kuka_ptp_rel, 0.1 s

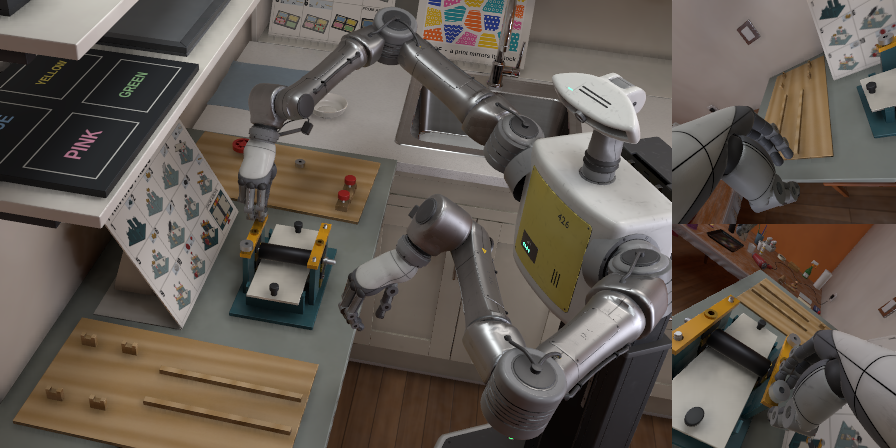R joints 96 87 -96 107 123 -46 -30, 620 -353 146, 0 -2 -100, 54 84 -1, 32, tips 15 27 134, 25 75 135, 7 75 135, -11 43 71. L joints 83 50 -63 140 62 -101 101, 526 57 183, 0 -1 -100, -100 2 0, 30, tips 15 -28 134, 25 -74 135, 7 -73 135, -11 -74 131. Torso joints 727. Base. Camera 1001 1096 1235, -29 -75 -60, -95 32 6

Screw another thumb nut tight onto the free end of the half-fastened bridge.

R: PTP_REL {A1 -2.22, A2 -3.22, A3 3.70, A4 -6.07, A5 4.26, A6 -9.19, A7 -12.93}
R: GRIP(24.3)
R: SET_thumb({thumb_x 0.4, thumb_y 2.5, thumb_z 0.0})
R: SET_index({index_x 0.0, index_y -2.4, index_z 0.0})
R: SET_middle({middle_x 0.0, middle_y -2.5, middle_z 0.0})
L: GRIP(29.5)
